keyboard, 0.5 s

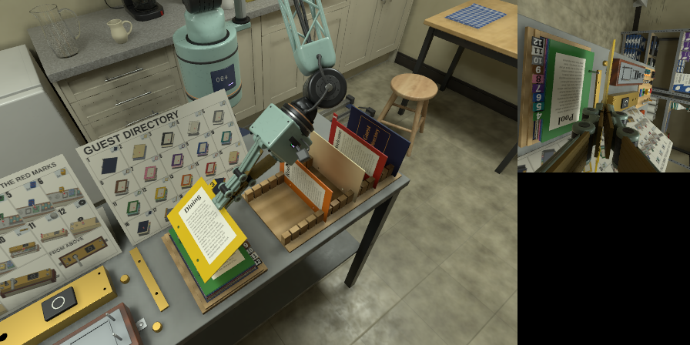R -105 580 436, -69 55 -46, -46 -83 -31, 2. Base. Camera 1618, -3 74 67, 100 4 0

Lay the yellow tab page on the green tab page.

> a5 f27 s3 j1 x2
